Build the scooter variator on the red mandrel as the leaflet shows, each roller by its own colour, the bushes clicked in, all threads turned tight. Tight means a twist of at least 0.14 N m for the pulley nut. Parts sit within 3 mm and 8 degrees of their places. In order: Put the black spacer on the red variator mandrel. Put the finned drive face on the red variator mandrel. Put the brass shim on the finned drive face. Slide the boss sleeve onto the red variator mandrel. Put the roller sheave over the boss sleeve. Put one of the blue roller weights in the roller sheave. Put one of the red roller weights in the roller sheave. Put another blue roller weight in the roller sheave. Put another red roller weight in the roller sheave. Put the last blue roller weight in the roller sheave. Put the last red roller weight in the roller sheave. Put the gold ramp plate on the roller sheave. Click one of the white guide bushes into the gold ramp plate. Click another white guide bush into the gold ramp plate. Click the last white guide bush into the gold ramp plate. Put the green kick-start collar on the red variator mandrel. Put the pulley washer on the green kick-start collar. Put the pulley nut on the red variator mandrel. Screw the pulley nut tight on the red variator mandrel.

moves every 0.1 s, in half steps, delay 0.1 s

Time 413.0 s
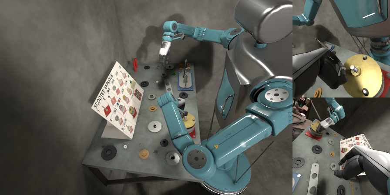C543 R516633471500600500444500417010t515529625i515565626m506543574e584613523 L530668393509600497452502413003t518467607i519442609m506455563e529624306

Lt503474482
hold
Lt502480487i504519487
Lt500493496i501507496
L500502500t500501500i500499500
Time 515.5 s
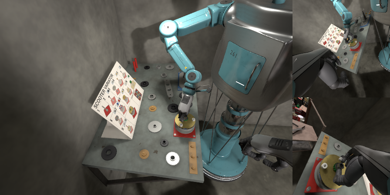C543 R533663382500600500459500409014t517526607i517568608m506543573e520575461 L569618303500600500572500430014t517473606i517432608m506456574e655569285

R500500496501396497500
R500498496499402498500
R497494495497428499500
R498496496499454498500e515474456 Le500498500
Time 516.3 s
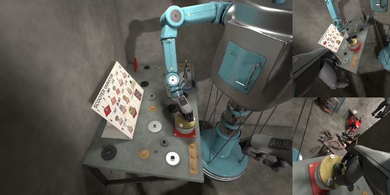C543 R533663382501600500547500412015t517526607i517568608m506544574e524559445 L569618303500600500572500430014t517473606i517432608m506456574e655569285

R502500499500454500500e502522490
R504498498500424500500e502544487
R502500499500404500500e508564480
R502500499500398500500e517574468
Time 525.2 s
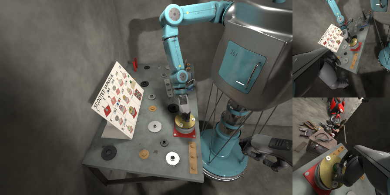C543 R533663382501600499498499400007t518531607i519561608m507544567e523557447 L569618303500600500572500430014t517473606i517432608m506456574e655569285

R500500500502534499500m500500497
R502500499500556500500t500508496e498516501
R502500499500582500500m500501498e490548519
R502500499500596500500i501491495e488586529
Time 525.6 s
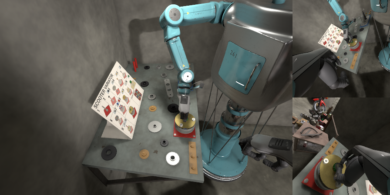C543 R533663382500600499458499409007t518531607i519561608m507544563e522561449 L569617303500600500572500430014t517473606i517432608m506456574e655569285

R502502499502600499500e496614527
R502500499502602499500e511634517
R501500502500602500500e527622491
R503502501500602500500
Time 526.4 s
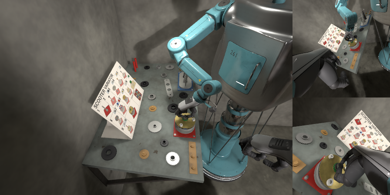C543 R534663383500600500405500531007t518531607i518561608m507545563e532597440 L569618303500600500572500430014t517473606i517432608m506456574e655569285

R502500499500526500500
Rt499506497i501492496
Rt499503498i501494497
Rt499502498i501495497
hold
R499500498
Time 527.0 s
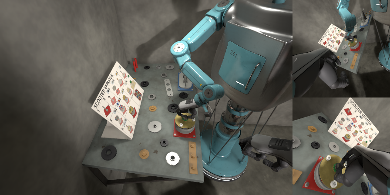C543 R534663383500600500409500541007t518531607i518561608m507545563e534599439 L569618303500600500572500430014t517473606i517432608m506456574e655569285

Rm500500501
hold
R499500498
hold
Rt498502498
Rt499501499i500497499
R500500500500496500500t501500500i500499500
R500500500500490500500t501499500i500501500
R500500500500484500500t501498500i500502500
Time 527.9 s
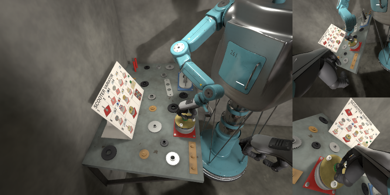C543 R534663383499600500408500538008t518530607i518562608m507545564e534598439 L569618303500600500572500430014t517473606i517432608m506456574e655569285

R500500500500474500500t500497500i500503499
R497500499500456500500t500497500i500503500e478476523
R497500499500436500500t499497500i499504500m500499503
R497500499499416498500m500499506e461456550
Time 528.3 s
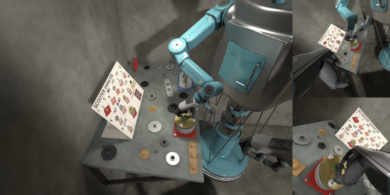C543 R533663382499600500400499508013t518527607i518566608m507545564e530594443 L569618303500600500572500430014t517473606i517432608m506456574e655569285

R497500499499402498500m500499507
R497500499500398500500m500500506e464448564
R499500498500396500500m500500504
R499500498500396500500m500500503e474442554
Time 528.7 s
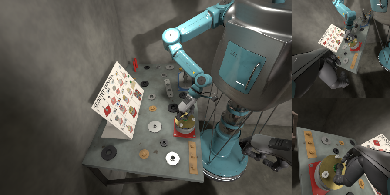C543 R533664382500600500420500440015t518526607i517568608m507544572e522584456 L569617303500600500572500430014t517473606i517432608m506456574e655569285

R499500498499396498500
R499498498499396498500e488430515
R500498496499398498500
R500500496499398498500
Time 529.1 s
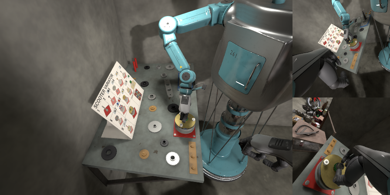C543 R533664382500600500484500401014t518526607i517568608m507543574e520570459 L569617303500600500572500430014t517473606i517432608m506456574e655569285

R499498494499410498500
R497494495499438498500
R499498498500460500500e513484464
R501500502500468500500e503504489
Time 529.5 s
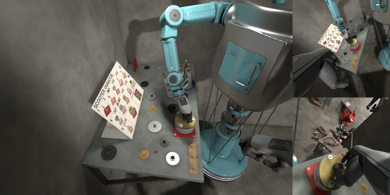C543 R533663381500600500533500406014t518526607i517568608m507543574e523558446 L569618303500600500572500430014t517473606i517432608m506456574e655569285

R501502502502470499500
R502500499502470499500e503508489
R503500496500470500500
R503498496499450498500e502526490
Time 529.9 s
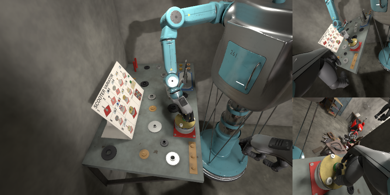C543 R533663381500600500553500415014t518526607i517568608m507543574e524560444 L569618303500600500572500430014t517473606i517432608m506456574e655569285

R504500498499420498500e506546481
R504502498500402500500e510570477
R503500501501398502500e517578468
R500502504501428502500
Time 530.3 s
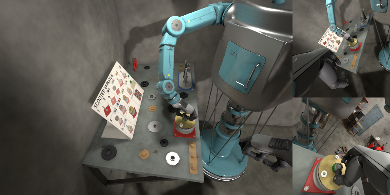C543 R534663381501600500594499465015t518526607i517568608m507543574e526573440 L569618303500600500572500430014t517473606i517432608m506456574e655569285

R499500503500468500500
R501500502500492500500
hold
hold
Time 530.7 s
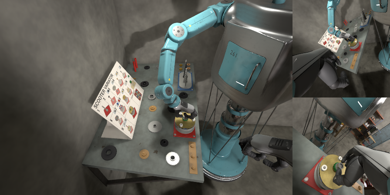C543 R534663381500600500598500479015t518526607i517568608m507543574e527575437 L569618303500600500572500430014t517473606i517432608m506456574e655569285

hold
R500500500500508500500t500504500i501496500e495504512
R500500500500516500500t500505500i501495500e491506521
R498500501500524500500i501495500
R500500500500530500500t500503500i500495500e485502532
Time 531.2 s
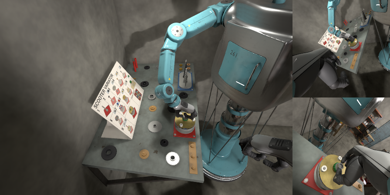C543 R534663381500600500596500471009t517529607i518564608m507543574e526576441 L569618303500600500572500430014t517473606i517432608m506456574e655569285

R498500501502544499500t500497500i500495500e481508550
R500500500500560500500i501495500
R498500501500578500500t501502498i501498498
R496500500500592500500t501508497i501496497m500500497
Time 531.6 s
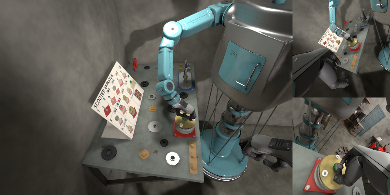C543 R534663381500600501579500439010t517527607i518560609m507543574e522574451 L569618303500600500572500430014t517473606i517432608m506456574e655569285

R496500500500600500500t501511496i501493495
R500500500500596500500t501508497m500500497
R500500500497574499500t500509496i501491495m500500497
R500498500498548501500m500500497e511462474
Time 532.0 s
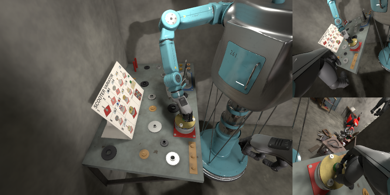C543 R533664381501600500523500403007t518530607i518561608m507544571e522560449 L569618303500600500572500430014t517473606i517432608m506456574e655569285

R500500500500536500500m500500497
R500500500503532501500e505488488
R501500497503532501500i502490495m500500497
R502500499500534500500t500505498i502493497m500500497e502500495
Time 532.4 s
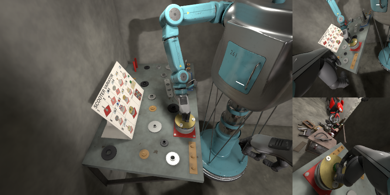C543 R533663382501600500496500400007t518531607i518561608m507544567e523557446 L569618303500600500572500430014t517473606i517432608m506456574e655569285

R501500497498554501500i501493497m500500497e497514504
R501500497500580500500t500506497i501492496m500501498e490546519
R501500497500596500500t500507496m500501498e488582529
R502502499502600499500t500508495i502491495e494612528
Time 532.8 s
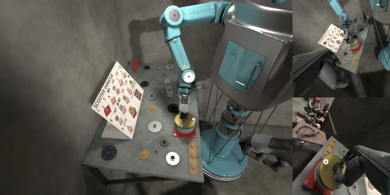C543 R533663382500600499452499412007t518530607i518560608m507544564e522566450 L569618304500600500572500430014t517473606i517432608m506456574e655569285

R502502499500600500500e509630518
R500502500500600500500e524622494
R501500502499602498500
R502500499500602500500
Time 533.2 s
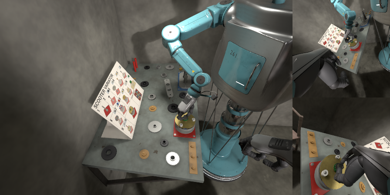C543 R533664382500600499406500466007t518531607i518561608m507545563e525589449 L569618303500600500572500430014t517473606i517432608m506456574e655569285

R502502499500602500500e545552440
R502500499500600500500
R502500499500568500500
R502500499500528500500
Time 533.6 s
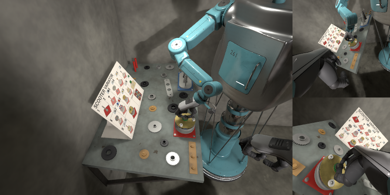C543 R534664383500600500407500536006t518531607i518561609m507545563e534598439 L569618303500600500572500430014t517473606i517432608m506456574e655569285

hold
hold
R500500500500496500500t499506497i501491496
R500500500500492500500t500503499i501496498
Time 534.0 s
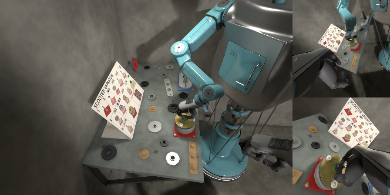C543 R534664383499600500409499541006t518531607i518561609m507545563e534599439 L569618303500600500572500430014t517473606i517432608m506456574e655569285

R500500500499486498500t500499500i501500500
R500500500499480498500i500501500
R499502498500464500500t500498500i500502500e482480516
R499500498500446500500t499497500i499503500
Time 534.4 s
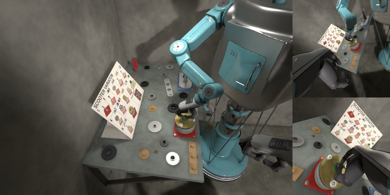C543 R534664383500600500404500529008t518530607i518562609m507545563e532597441 L569618303500600500572500430014t517473606i517432608m506456574e655569285

R497500499500422500500t499495500i499505500m500500501
R497500499500406500500t499497500i499505499m500499505e460454557
R497500499500398500500m500499506
R497500499500398500500i500501499m500500506e465444563
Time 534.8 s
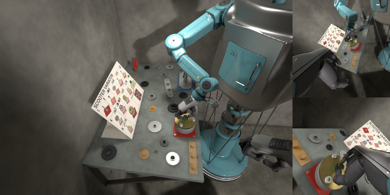C543 R533664382500600500404500471015t517526607i517567608m507544566e524588451 L569618303500600500572500430014t517473606i517432608m506456574e655569285

R499500498499396498500m499500506
R499498498499396498500m499500505e479440550
R498498496499396498500
R498500496499396498500m500500502e493420490
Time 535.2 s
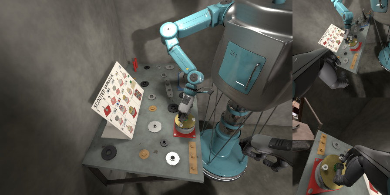C543 R533664382500600500450500413015t517526607i517568608m506544573e520576461 L569617303500600500572500430014t517473606i517432608m506456574e655569285

R500500496499398498500
R498498496500402500500
R497496495497424499500
R498496496499448498500e515478456
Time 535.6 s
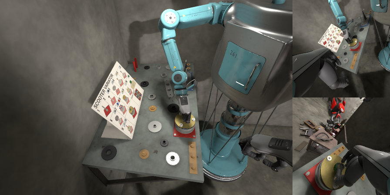C543 R533664381500600500520500402015t517526607i517568608m506543574e522560448 L569618303500600500572500430014t517473606i517432608m506456574e655569285

R502500499502460499500
R501502502502462499500e505508484
R502500499500462500500
R504500498500446500500e502526487
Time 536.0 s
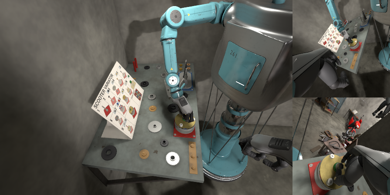C543 R533664381501600500549500413015t517526607i517568608m506543574e524560444 L569618303500600500572500430014t517473606i517432608m506456574e655569285

R504500495500420500500e504548486
R502500499500404500500e508570480
R501500502500398500500t500501499e517578468
R502502504503422501500e520560469
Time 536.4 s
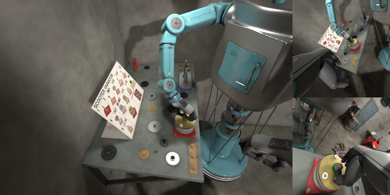C543 R534663381500600500589499454015t517526607i517568608m506543574e526573440 L569618303500600500572500430014t517473606i517432608m506456574e655569285

R501502502503464501500
hold
hold
hold
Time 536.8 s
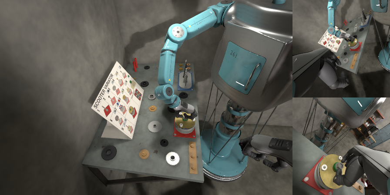C543 R534664381500600501598500478014t517526606i517568608m506543574e527577438 L569618303500600500572500430014t517473606i517432608m506456574e655569285

hold
R500500500500508500500t500503500i500497500
R500500500500516500500t500505500i500495500e492500520
R498500501500522500500i500495500
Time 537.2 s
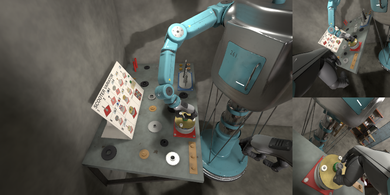C543 R534664381500600501596500473011t517528606i517566608m506543574e526576439 L569618303500600500572500430014t517473606i517432608m506456574e655569285

R500500500500528500500t500501500i500495500e486506539
R500500500500544500500t500497500i501495500e480508553
R498500501500560500500i501495500
R498500501500578500500i500497500
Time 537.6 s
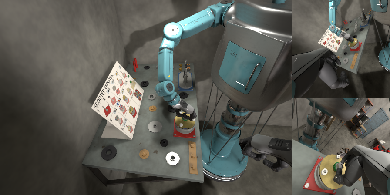C543 R534664381500600501583500445009t517527606i518560608m506543574e523577449 L569618303500600500572500430014t517473606i517432608m506456574e655569285

R496500502498594501500t500504499i500498498m500500499
R496500502498600501500t501508498i501495497m500500497
R498500501499596498500t501510497i501493496
R500498500499572498500t501508497m500500497
